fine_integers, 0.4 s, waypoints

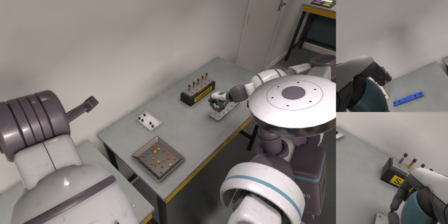R 480 -459 86, 9 -4 -100, 92 -37 10, 0, tips 24 45 133, 27 70 136, 9 55 81. L 502 515 675, 0 0 -100, -100 0 0, 119, tips 21 14 152, 30 -130 154, 6 -130 154. Base. Camera 99 610 1130, 41 -59 -70, -83 -56 -2
47954,-45919,8568,25336,17111,762,0,2357,4460,13314,2739,7017,13565,856,5501,8124,50157,51532,67489,-22195,22218,-69,11900,2136,1350,15194,2991,-12957,15361,575,-13008,15449,0,0,0

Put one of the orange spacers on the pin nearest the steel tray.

47304,-48441,8437,25479,16910,742,0,2397,4851,13120,2783,6669,13392,856,5449,8154,50198,51531,67462,-22192,22212,-39,11900,2136,1350,15194,2991,-12957,15361,575,-13008,15449,-8,-9,1
